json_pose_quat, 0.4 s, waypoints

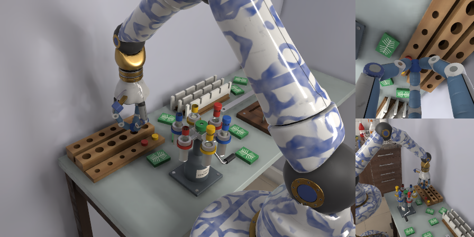R 558 -31 116, 0 -1 -100, 100 -1 0, 14, tips 0 -15 146, 14 8 146, -12 7 146. Base. Camera -12 408 653, 55 -60 -58, -71 -70 5
{"arm": {"position": [0.558, -0.031, 0.116], "rotation": [0.005, 0.712, 0.702, -0.001], "gripper": 0.014, "thumb": [0.000, -0.015, 0.146], "index": [0.014, 0.008, 0.146], "middle": [-0.012, 0.007, 0.146]}, "base": [0.000, 0.000, 0.000]}

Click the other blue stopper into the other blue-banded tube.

{"arm": {"position": [0.515, -0.046, 0.199], "rotation": [0.003, 0.712, 0.702, -0.003], "gripper": 0.016, "thumb": [0.000, 0.009, 0.131], "index": [-0.016, -0.009, 0.122], "middle": [0.018, -0.010, 0.122]}}
